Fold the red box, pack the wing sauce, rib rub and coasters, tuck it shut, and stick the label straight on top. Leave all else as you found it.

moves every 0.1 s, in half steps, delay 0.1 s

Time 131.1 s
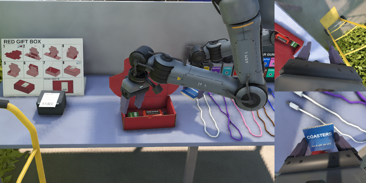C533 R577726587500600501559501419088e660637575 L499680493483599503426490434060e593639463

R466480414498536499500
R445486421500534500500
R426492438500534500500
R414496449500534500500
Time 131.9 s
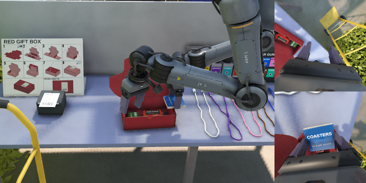C533 R544723564500600501513501401088e630644573 L499680493483598503426489434060e593639463

R399504511
R410506517
R446504511
hold
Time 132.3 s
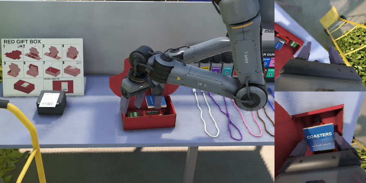C533 R526724567501600500512500401088e611642571 L498680493483598503426489434060e593639463

hold
hold
hold
hold
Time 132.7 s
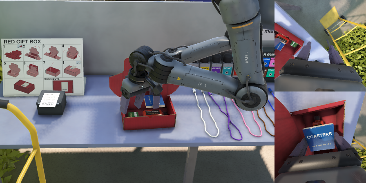C533 R526724567500600500512500401088e612642571 L499680493483598503426489434060e593639463

hold
hold
R499524502
R499548502
R500556500
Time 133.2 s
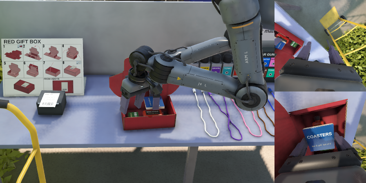C533 R526730567501600500512500401088e610642570 L499680493483598503426489434060e593639463

R500552500
R502544501
R502532501
R500516500
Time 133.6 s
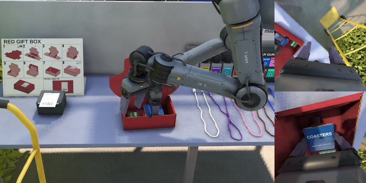C533 R526739567501600500512500401088e605641569 L499680493483598503426489434060e593639463

hold
R500500500
hold
R500500500500500500506
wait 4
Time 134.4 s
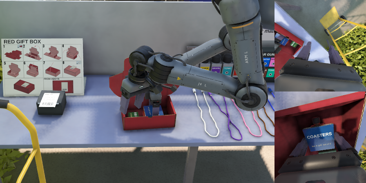C533 R526740567500600500512500401090e605641569 L499680493483598503426489434060e593639463

hold
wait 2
R500496500
R500476500
R500452500
